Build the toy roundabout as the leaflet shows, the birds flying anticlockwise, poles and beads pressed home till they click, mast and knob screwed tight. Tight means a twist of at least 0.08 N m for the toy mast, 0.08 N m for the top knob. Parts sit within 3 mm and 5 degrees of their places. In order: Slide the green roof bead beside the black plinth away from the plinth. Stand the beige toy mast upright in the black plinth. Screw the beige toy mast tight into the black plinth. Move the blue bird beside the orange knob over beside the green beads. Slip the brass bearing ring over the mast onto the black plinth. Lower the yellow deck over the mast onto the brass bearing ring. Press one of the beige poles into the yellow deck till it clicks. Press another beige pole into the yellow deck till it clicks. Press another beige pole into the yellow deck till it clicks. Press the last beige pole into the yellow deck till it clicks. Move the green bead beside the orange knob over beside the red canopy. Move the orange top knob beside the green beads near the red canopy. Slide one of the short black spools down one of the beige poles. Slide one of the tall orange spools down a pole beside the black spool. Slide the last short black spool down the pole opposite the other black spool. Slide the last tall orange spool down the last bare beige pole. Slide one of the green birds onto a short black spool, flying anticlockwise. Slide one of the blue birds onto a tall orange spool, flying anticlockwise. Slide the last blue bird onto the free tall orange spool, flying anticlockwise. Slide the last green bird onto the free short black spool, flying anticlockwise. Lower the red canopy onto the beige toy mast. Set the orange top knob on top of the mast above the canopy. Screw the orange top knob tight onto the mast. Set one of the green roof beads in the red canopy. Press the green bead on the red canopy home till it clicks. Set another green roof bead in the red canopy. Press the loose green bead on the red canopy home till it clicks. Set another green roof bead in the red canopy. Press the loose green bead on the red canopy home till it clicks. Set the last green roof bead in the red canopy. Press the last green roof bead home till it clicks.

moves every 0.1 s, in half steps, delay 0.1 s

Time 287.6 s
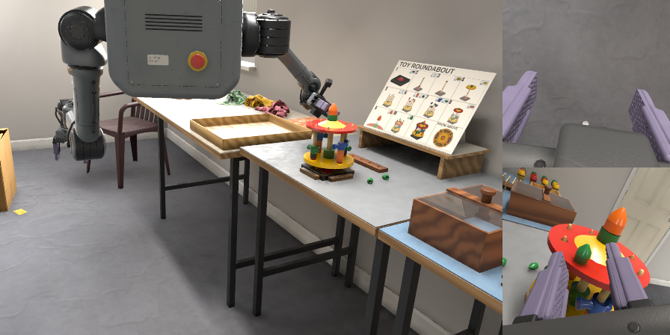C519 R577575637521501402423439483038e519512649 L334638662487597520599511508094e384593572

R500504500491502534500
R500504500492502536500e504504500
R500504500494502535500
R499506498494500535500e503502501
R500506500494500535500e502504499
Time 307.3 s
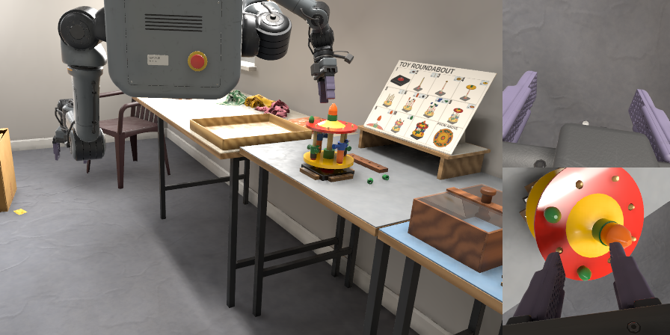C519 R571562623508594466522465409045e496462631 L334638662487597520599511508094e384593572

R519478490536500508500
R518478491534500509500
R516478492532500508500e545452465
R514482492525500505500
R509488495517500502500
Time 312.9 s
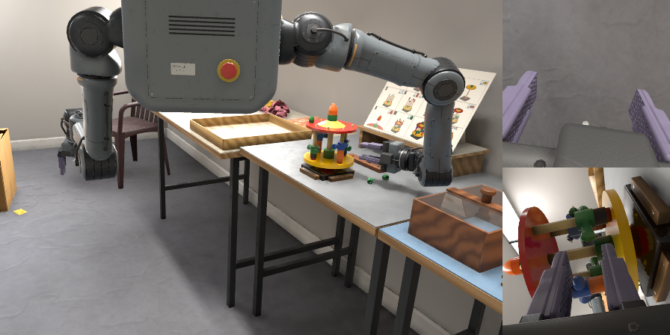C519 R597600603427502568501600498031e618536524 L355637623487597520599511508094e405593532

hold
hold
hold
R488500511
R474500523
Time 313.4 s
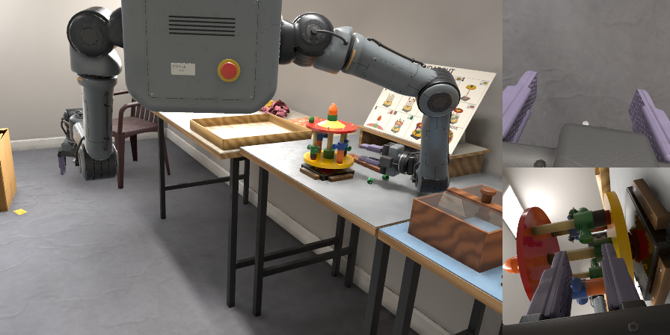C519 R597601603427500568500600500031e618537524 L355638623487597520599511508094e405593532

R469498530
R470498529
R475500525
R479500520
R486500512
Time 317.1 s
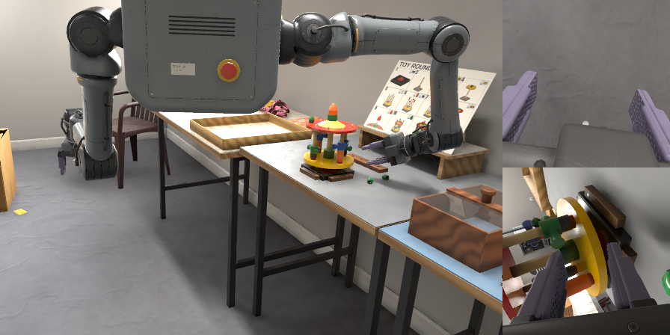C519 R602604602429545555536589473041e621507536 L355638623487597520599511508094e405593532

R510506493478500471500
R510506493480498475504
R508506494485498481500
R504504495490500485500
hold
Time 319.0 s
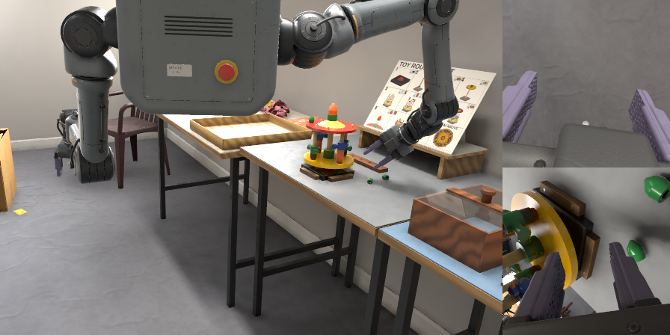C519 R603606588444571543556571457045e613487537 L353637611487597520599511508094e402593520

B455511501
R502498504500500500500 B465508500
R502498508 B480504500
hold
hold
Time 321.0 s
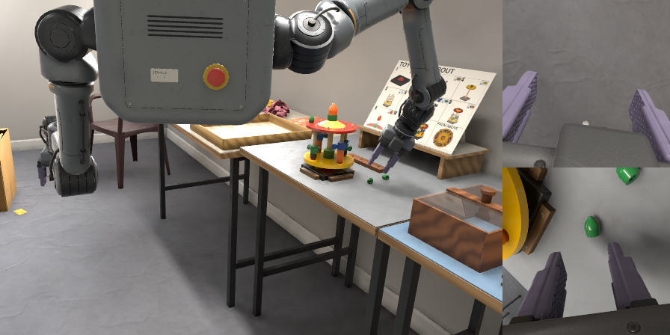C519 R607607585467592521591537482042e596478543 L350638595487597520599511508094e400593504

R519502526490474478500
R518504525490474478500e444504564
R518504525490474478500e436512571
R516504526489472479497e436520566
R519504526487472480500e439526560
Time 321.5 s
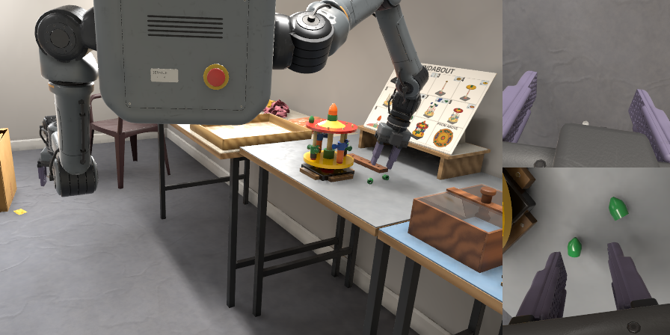C519 R612608591481598507598519501042e584479557 L350637595487597520599511508094e400593504

R519506524486472482500e441534554
R518506525486472482500e442538549
R516508526486474482500e446540543
R515506524485476485500e454544536
R515506519486478487500e459542529
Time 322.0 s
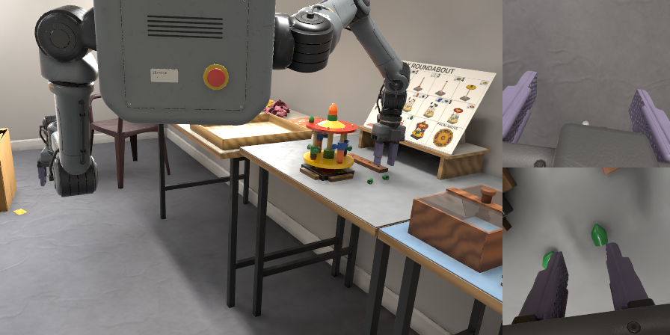C519 R617610599500599490596503528039e566491573 L350637595487597520599511508094e400593504

R510506515490482490500e470536521
R507504510493488495500e482526512
R505500504496494497500e494516506
R501500502
hold
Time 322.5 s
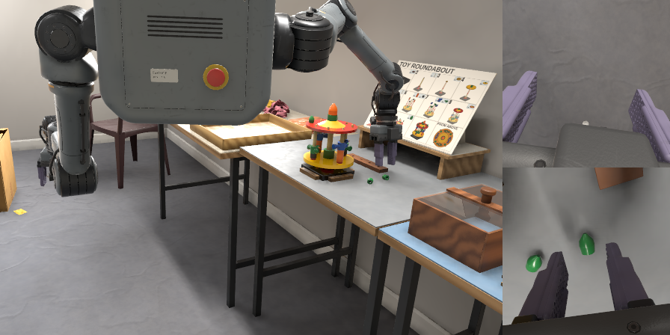C519 R619611601506599484593500537039e561497576 L350637595487597520599511508094e400593505

hold
R502526499e504530503
R501552497e499556507
R501554493499502498500e499558503
R501540497e499542503
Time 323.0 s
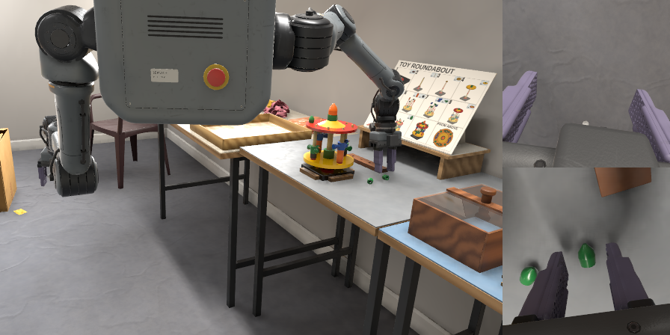C519 R619619600507598484593500536039e561506577 L350638595487597520599511508094e400593505

R500522500e498524501
Re498510501
Le500500500
R501500502500500500461
hold
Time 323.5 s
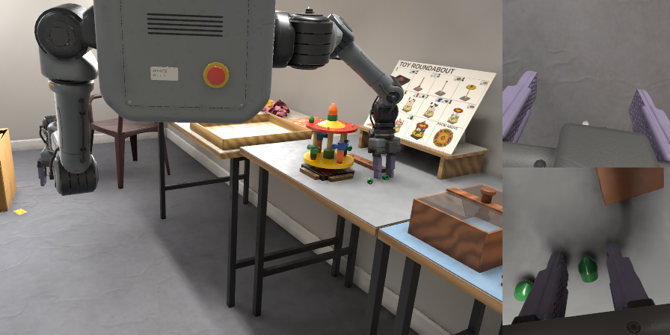C519 R619622600507598484593500536039e561510577 L350638595488597520599511508094e400593504

hold
R500500500
hold
hold
R500496500501500502500
R497472499504500503500e490484503
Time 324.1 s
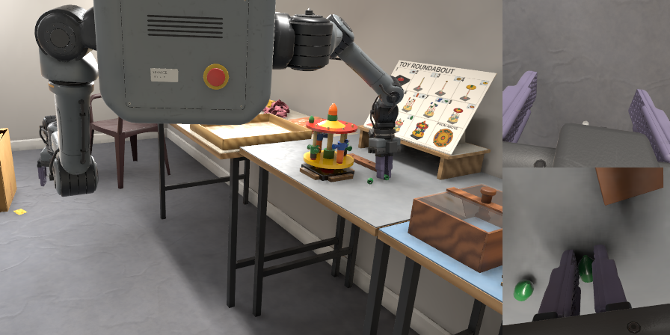C519 R619622600507598484593500536017e561509577 L350638595487597520599511508094e400593505

R496444500507500505500e484466504
R487428505516498509500e487444500
R481426503525498514500e494428494
R479432502531498515500
R477440503532498517500
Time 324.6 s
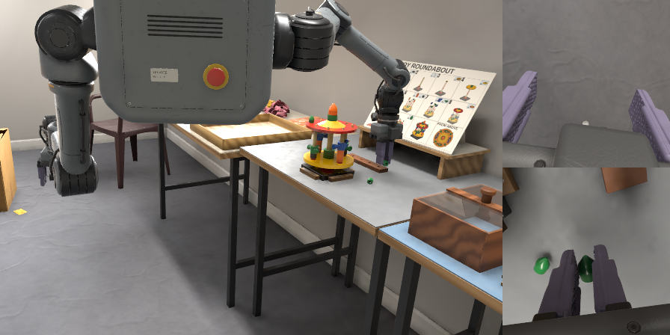C519 R616606601499600500593501537017e558494576 L350637595487597520599511508094e400593505

R477442503532498517500
R477442503532498517500
R477442503532498517500
R477442503534498516500e530448468
R477442503534498516500e539446459
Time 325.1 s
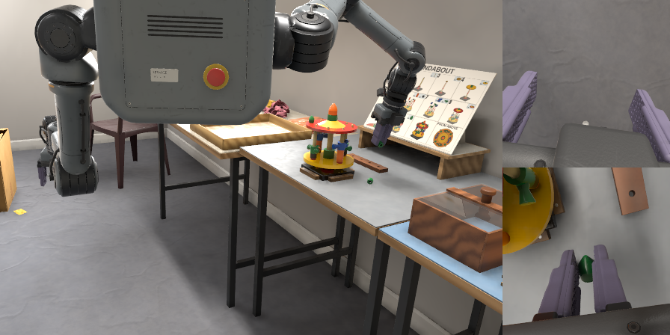C519 R610591602485595527592504540017e561482572 L350638595488597520599511508094e400593505

R474444503532498517500e539454459
R471446502532498517500e539460459
R471448502534498516500e548456445
R468454499534498516500e555460437
R464458497534498516500e555468434
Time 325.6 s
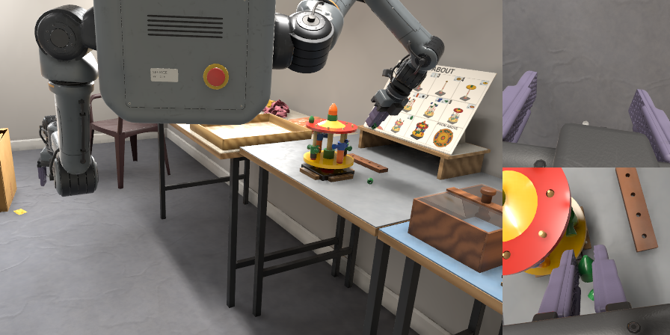C519 R602574603469576557590504543017e575467556 L350638595487597520599511508094e400593505

R460464497534498516500e560476429
R452472496534498516500e563488428
R447482494533498514500e564506437
R445492491533498514500e568524436
R442498490534498516500e578544429
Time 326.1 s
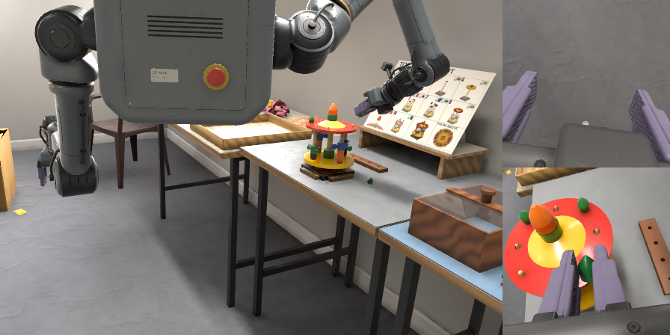C519 R589567601459550576589503546017e592466538 L350637595488597520599511508094e400593505

R442504490534500516500e576562434
R442508490534500516500e574580435
R444510489533498514500e565594440
R449512489532498513500e552598449
R459512490529500512500e542598448
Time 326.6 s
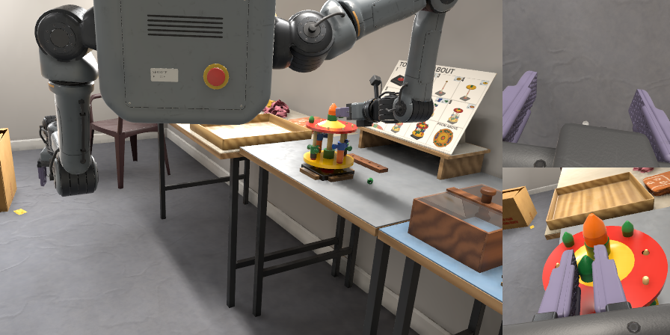C519 R573568598453517587588501547017e611488521 L350638595487597520599511508094e400593505

R468510492521500509500e530582454
R477506494514500506500e518560466
R487504498508500502500
R497502499
hold
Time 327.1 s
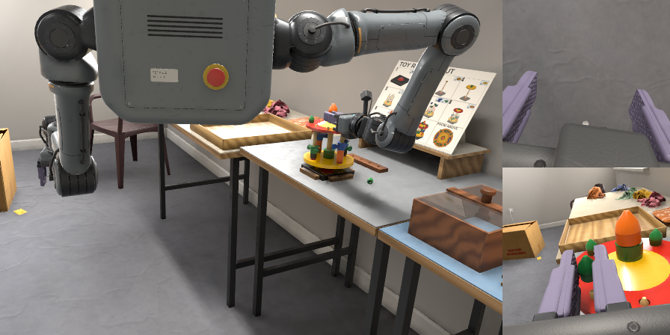C519 R566570597453500588588500547017e615502513 L350638595487597520599511508094e400593505

hold
hold
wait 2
R502500499
hold
hold
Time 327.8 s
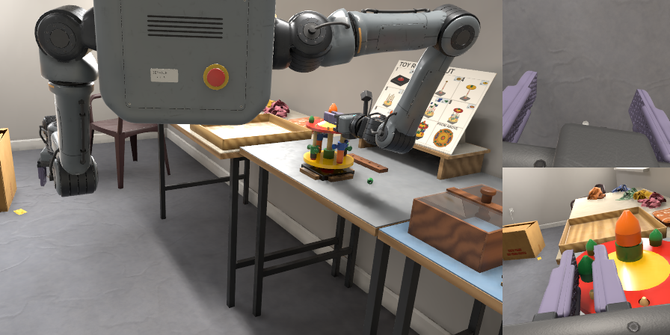C519 R567570597453501588588500547017e615501514 L350638595487597520599511508094e400593505

hold
R499514498
R499526498
R499528498499500503500
R497522499
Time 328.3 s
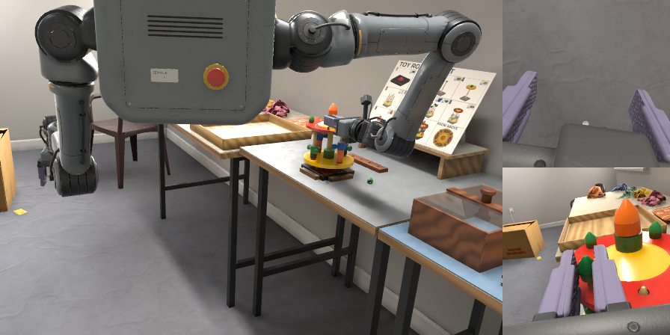C519 R567575596453501588588500547017e616506511 L350638595487597520599511508094e400593505

R500512500
hold
hold
hold
R500500500500500500518
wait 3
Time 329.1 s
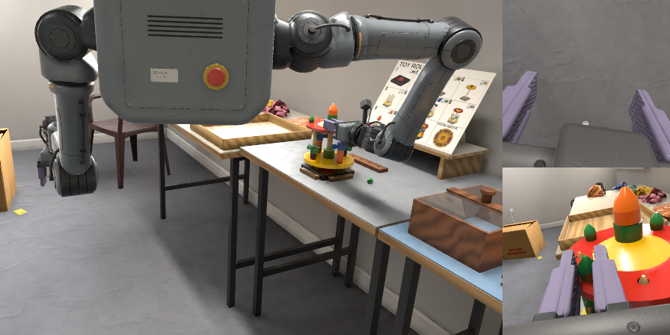C519 R567576596453501588588501547017e616508510 L350638595487597520599511508094e400593505

hold
hold
R507496487
R520490462497500504500
R528488451493498513500
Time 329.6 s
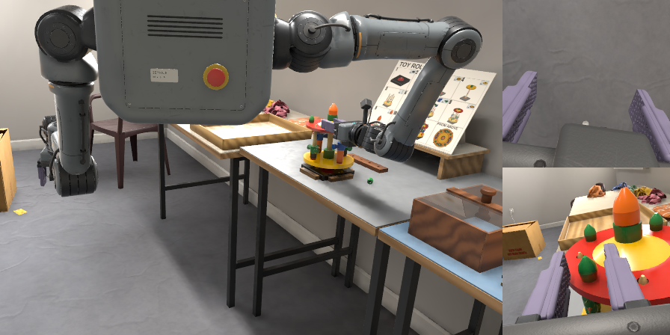C519 R567576595453501588588501547035e616507511 L350637595487597520599511508094e400593505

R527490458487496523500e497476504
R520494474484496529503e500488496
R511496487483496532500e501496493
R509500495483496532500e501500493
R508500498482498530500
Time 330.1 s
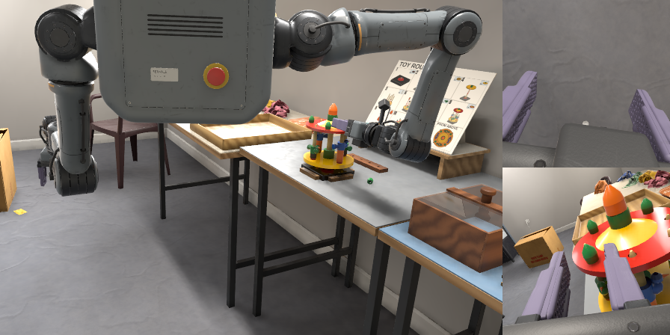C519 R574574586450501586583528548038e616501511 L350638595488597520599511508094e400594505

R506500499482498530500
R506500499482496530500
R505502497482496530500
R505504497482496530500
R504504498482496530503
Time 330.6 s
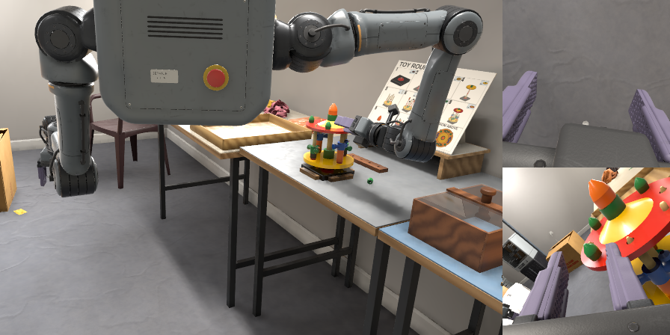C519 R575574585447501585569559542038e616502511 L350638595487597520599511508094e400594505

R502504499480496531500
R502506499480496531504
R502506499481496528500
R502506499481496528500
R502506499479496529500
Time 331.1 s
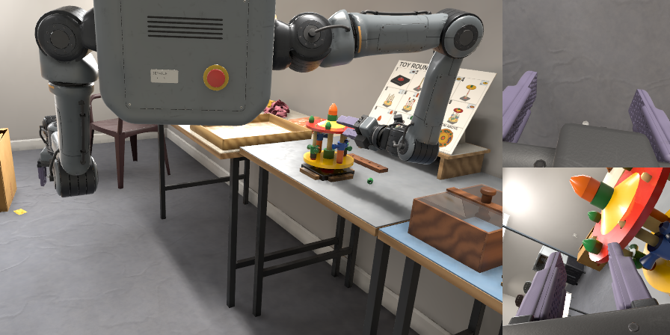C519 R576575585443501582549580533042e616503510 L350638595487597520599511508094e400594505

R502506499479496529500
R500508500479498529500
R500508500479498529500
R499508498479496529503
R499508498481496528500
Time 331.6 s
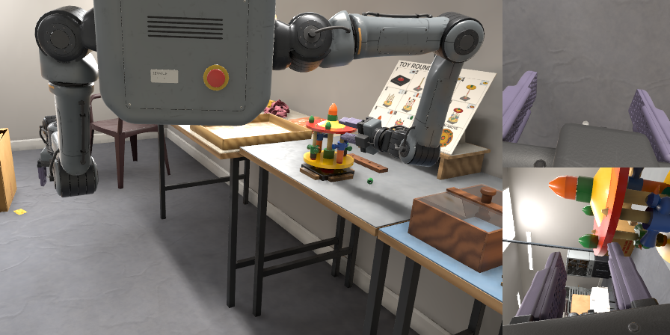C519 R576577585440501580521597515042e617506509 L350638595487597520599511508094e400594505

R500508500482496526500
R500506500484496520500
R500504500488498516500
R493502508494500510500
R480502522497500504500
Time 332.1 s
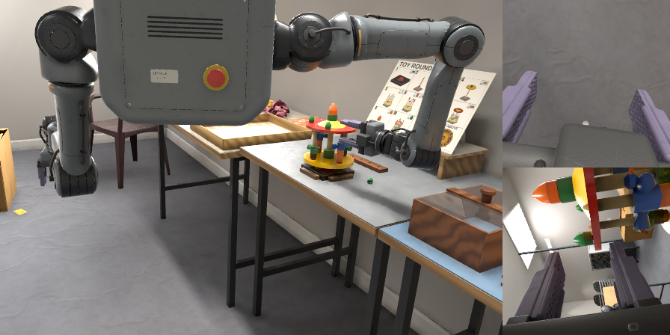C519 R576579585438500578501600500045e617508508 L350638595487597520599511508094e400594505

R471500536
R466498543
R468500542
R473500535
R481500524500500500460
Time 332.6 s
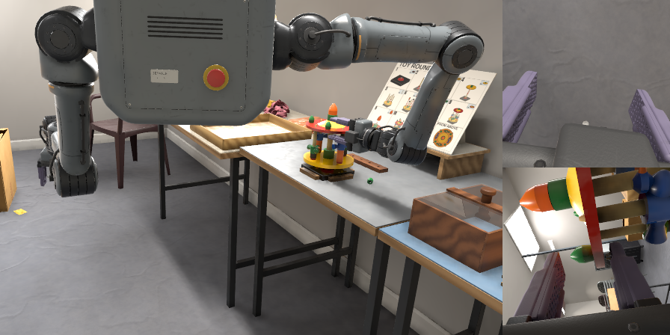C519 R568579595438500578500600500045e617512508 L350638595487597520599511508094e400594505

R490500512500500500460
R497500504499500498460
hold
R500500500500500500500
R500500500500500500465
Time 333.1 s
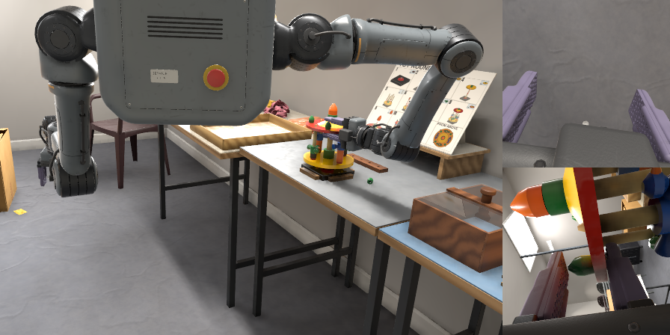C519 R566579597438500578500600500033e617513507 L350638595487597520599511508094e400594505

hold
hold
hold
hold
R502500499498500496513
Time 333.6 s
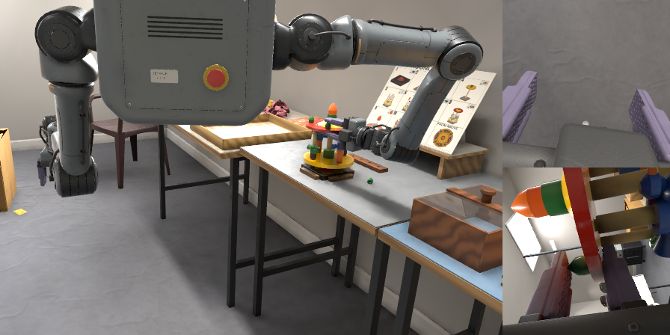C519 R566579597438499578499600500032e617513507 L350637595487597520599511508094e400594505

hold
hold
hold
hold
R500502500
hold
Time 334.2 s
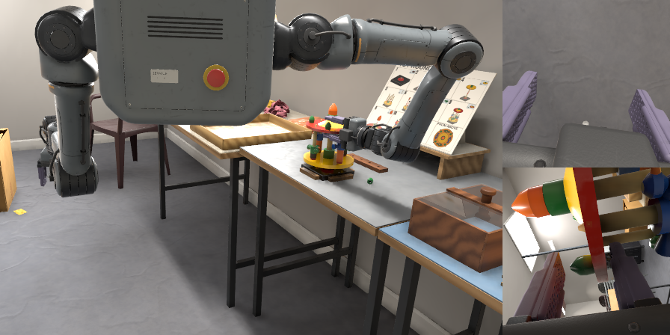C519 R566579597438500578500600500045e617512508 L350638595487597520599511508094e400594505

hold
hold
R519500476
R540500451499500498500
R556504447494498492500
R561506461487498484500
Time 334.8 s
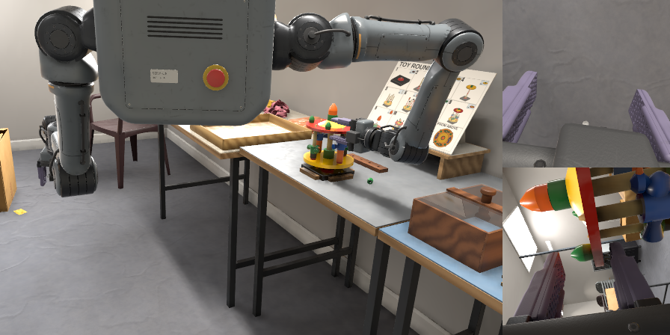C519 R572579591438502578502600498045e617509508 L350638595487597520599511508094e400594505

R555506484482498475500
R544508506480496472500
R538510516478494471500e475426547
R536510517476494472497e469430557
R534510518476494472500
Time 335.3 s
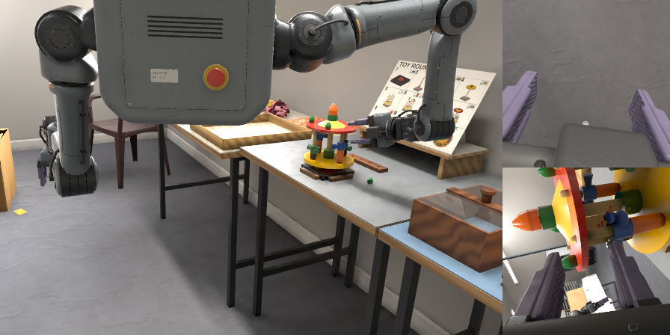C519 R586582589439535572528594479045e611488520 L350637595487597520599511508094e400593505

R536508517476494472500
R537508514476492472500
R537508514476492472500
R534512513476492472500
R531516511476490472500
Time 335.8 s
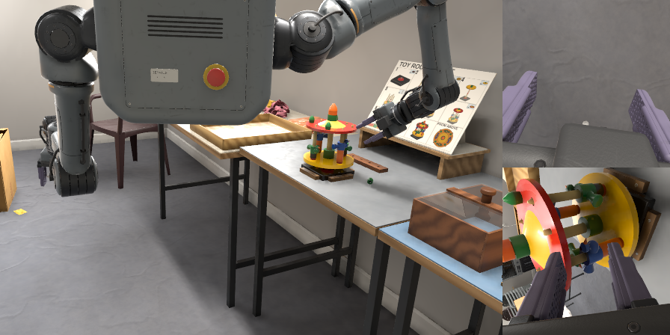C519 R595584593447561558551578464042e604476528 L350638595487597520599511508094e400593504

R523522506475490475500
R522526502475490475500
R519530501475488475500
R516532500475488475497
R512534498473488476497
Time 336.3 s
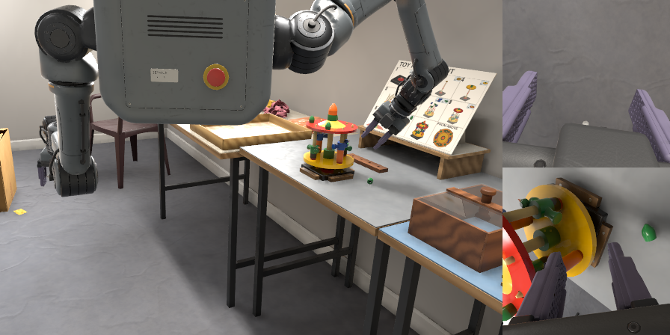C519 R602591595460584536572553455042e593471542 L350638595487597520599511508094e400593504

R510536497473488476500
R509540495473488478500
R507540492473488478500e437528570
R507540492473486478500e424542579
R505542493473486478500e421552574
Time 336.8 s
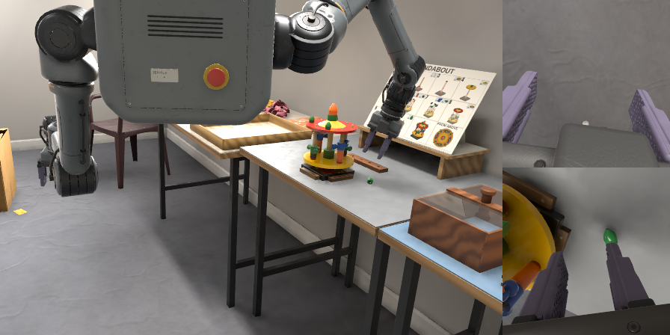C519 R604601593477597509586525455039e578474559 L350638595487597520599511508094e400593504

R503540494474488480500e430554560
R503534494475488484500e440554548
R503524494480492488500e457548534
R503518496486494491500e470532521
Re487516509
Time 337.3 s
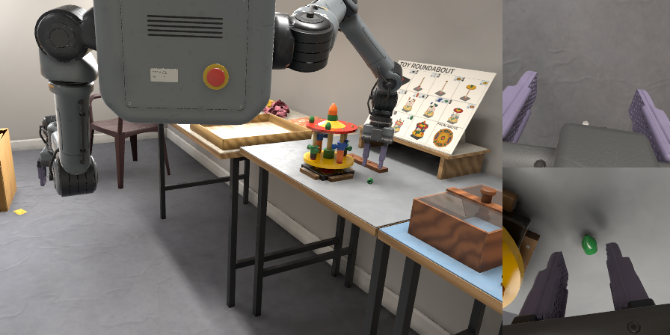C519 R605611592493599485592501462039e559490575 L350638595487597520599511508094e400593504

R502502499
hold
hold
R498526496500494500500e490530510
R497552495500490500500e484562517
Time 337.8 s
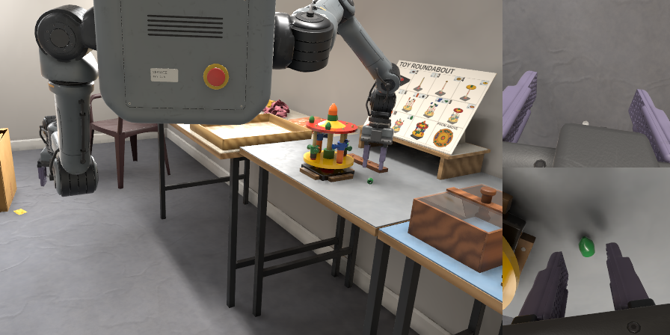C519 R606613591494599484593500464039e558493576 L350638595487597520599511508094e400593505

R496554493e483562516
R497540495500498500500e488548511
R499522498500498500500e492526506
Re500508500
hold
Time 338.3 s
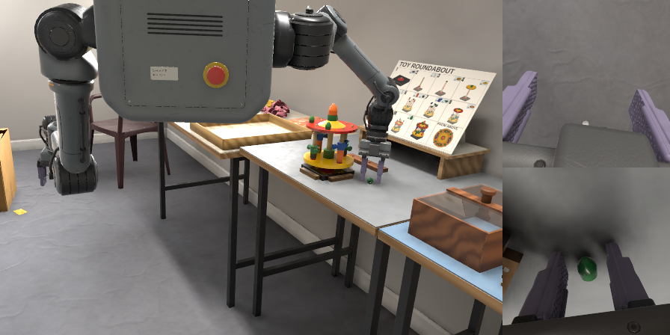C519 R605622590494598484594500467039e556504578 L350638595487597520599511508094e400593504

R502498499500500500460
hold
hold
hold
hold
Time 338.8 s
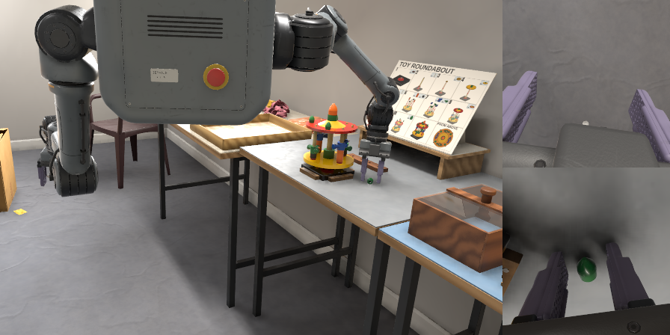C519 R605622590494598484594500467036e556504578 L350638595487597520599511508094e400593505

hold
hold
hold
R498496501
R498470501504498503500
R497444504508494507500
